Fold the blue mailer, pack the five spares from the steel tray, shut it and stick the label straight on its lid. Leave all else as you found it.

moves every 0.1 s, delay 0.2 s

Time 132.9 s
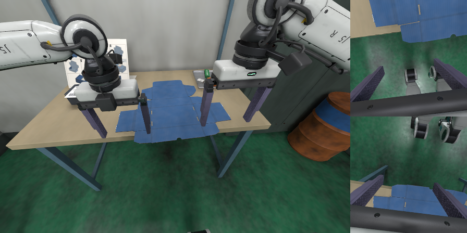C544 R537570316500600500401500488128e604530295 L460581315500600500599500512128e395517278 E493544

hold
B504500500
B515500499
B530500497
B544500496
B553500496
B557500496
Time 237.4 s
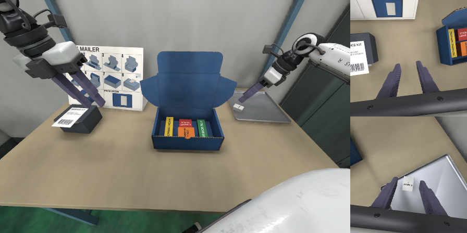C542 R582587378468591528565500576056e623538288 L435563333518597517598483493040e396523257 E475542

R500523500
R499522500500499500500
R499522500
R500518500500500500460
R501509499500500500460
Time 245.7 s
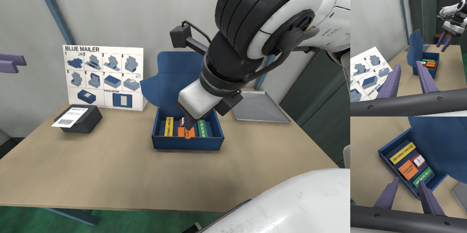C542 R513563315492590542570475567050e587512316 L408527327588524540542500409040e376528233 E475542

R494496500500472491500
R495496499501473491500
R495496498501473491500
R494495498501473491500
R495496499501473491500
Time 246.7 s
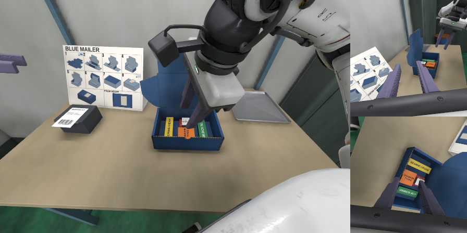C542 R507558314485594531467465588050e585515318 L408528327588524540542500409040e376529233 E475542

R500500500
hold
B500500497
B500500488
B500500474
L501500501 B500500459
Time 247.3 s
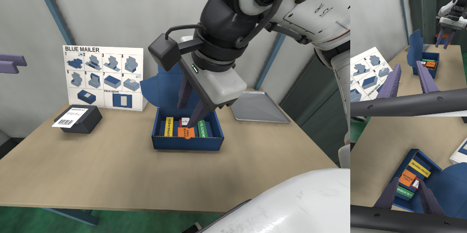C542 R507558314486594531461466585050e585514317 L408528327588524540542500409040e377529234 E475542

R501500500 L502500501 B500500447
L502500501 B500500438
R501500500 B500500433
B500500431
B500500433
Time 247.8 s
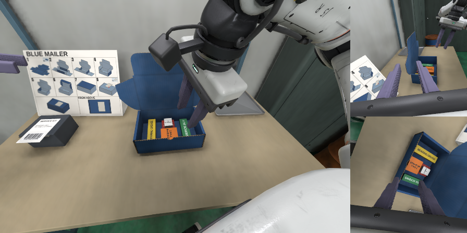C542 R507558314486594531461466585050e587514316 L408528328588524540541500409040e377529236 E475542

B500500439
R500500500 B500500448
B500500460
B500500474
R499500500 L498500499 B500500488
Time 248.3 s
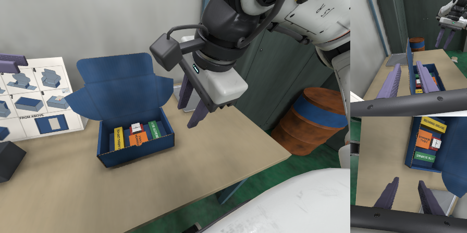C542 R507558314486594531461466585050e586514317 L408528328588524540541500409040e377529235 E475542

R498500500
hold
hold
hold
L500500500
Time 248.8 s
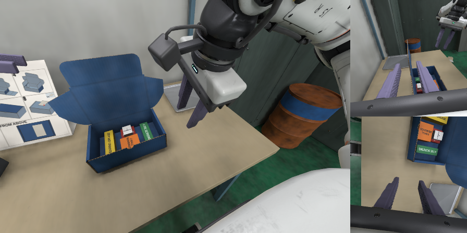C542 R507558314486594531461466585050e584514318 L408528327588524540542500409040e376529233 E475542

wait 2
L502500501500500500485
L510503505
L519505509
L522506511
L522506511
L522506511
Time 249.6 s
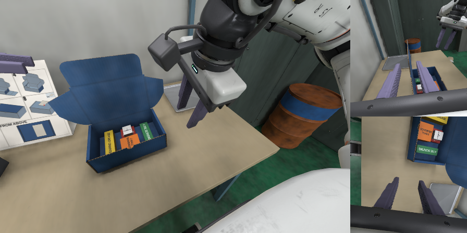C542 R507558314486594531461466585050e584514318 L413529330588524540541500409026e377530234 E475542

L522506511
L523506511
L521506510500500500475
L512504506
L504501502
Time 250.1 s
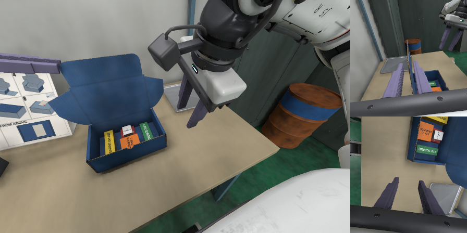C542 R507558314486594531461466585050e584514318 L426533336588524540541500409025e378531237 E475542

hold
hold
hold
L500500499502500501500
L503501494513500506500
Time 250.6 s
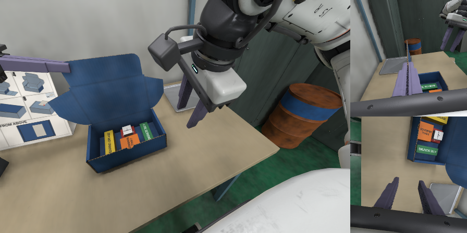C542 R507558314486594531461466585050e584514318 L428533337588524540541500409002e378531237 E475542

L505502488525499512500
L506504486531499515500
L506506487532500515500
L505509488533500516500
L505511488533500516500
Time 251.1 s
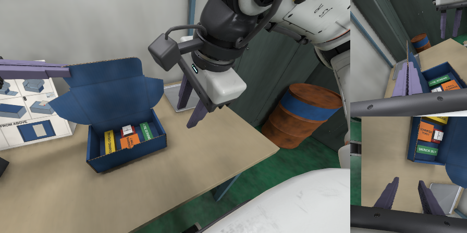C542 R507558314486594531461466585050e584514318 L431535331584521550537546419003e372536224 E475542

L504513490533500515500
L503515492532500515500
L503516494532500515500e499521483
L502516495532500515500
L501517497532500515500
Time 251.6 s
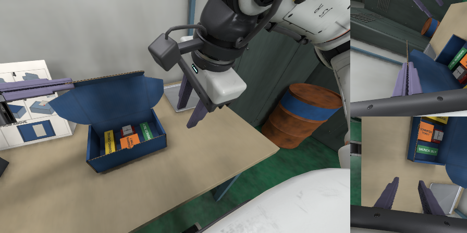C542 R507558314486594531461466585050e584514318 L433541326579511560519589458003e370546213 E475542

L500517500532500515500
L499517502532500515500
L498517504532500515500
L497516505532500515500
L497515507532500515500
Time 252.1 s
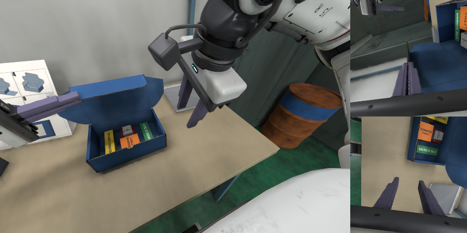C542 R507558314486594531461466585050e584514318 L434551325579493561489596525002e373564209 E475542

L496513509532499516500
L495512511532499515500
L495510512532499515500
L495508512531499514500
L497504508519498509500
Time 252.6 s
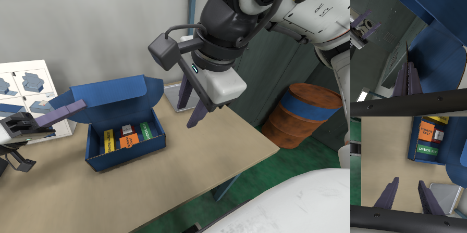C542 R507558314486594531461466585050e584514318 L431558330583481552467559574002e382579220 E475542

L500499502505498502500
L503495495489499494500
L505491491476499488500
L505488489471499486500e481480473
L505487490471500486500
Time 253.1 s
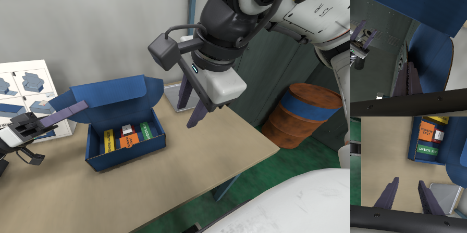C542 R507558314486594531461466585050e584514318 L431559330583480552466557575002e384580222 E475542

L504486492471500486500
L504485493470500487500
L503484494471500487500
L502484496471501486500
L501484499471501486500
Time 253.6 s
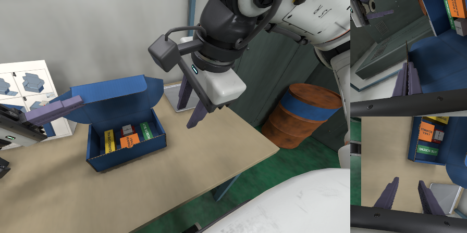C542 R507558314486594531461466585050e584514318 L434551325578494562489597522002e373564209 E475542

L500485499473500487528
L500490500483500491500
hold
hold
hold
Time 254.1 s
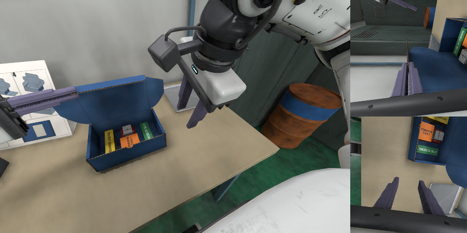C542 R507558314486594531461466585050e584514318 L434545325578505562507598484016e370553209 E475542

hold
L497500498500500500510
L486499488
L473499478
L468498474
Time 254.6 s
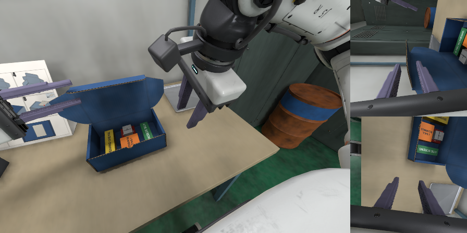C542 R507558314486594531461466585050e584514318 L433545324578504562507598484040e370553209 E475542

L470498476
L482499485
L494500495
hold
hold
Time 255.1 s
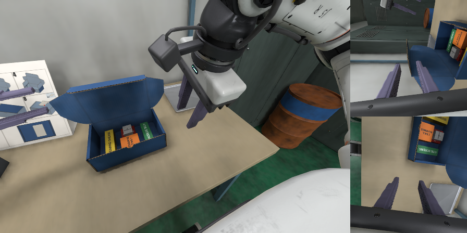C542 R507558314486594531461466585050e584514318 L419544313578504562507598484040e369551197 E475542

B499500500
B491500500
B476500500
B460500500
B452500500
B451500500
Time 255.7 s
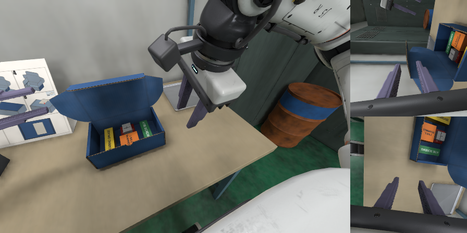C543 R507558314486594531461466585050e586514315 L419544313578504562507598484040e371551194 E475542

B459500500
B472500500
L499501501500500500500 B489500500
hold
L499501502
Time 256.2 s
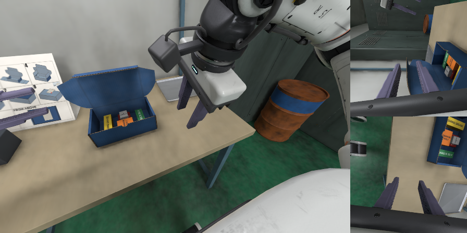C542 R507558314486594532461465585050e584514318 L419544313578504562507599484040e369551197 E475542

hold
hold
hold
hold
E508500
E532500
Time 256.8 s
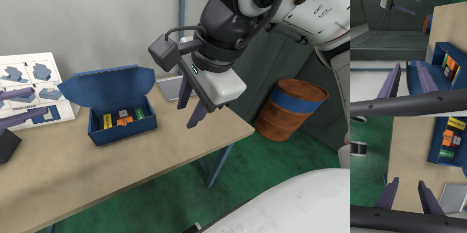C542 R507558314486594531461466585050e584514318 L419544313578504562507599484040e369551197 E475542

E565500
E596500
E614500
E614500
E596500
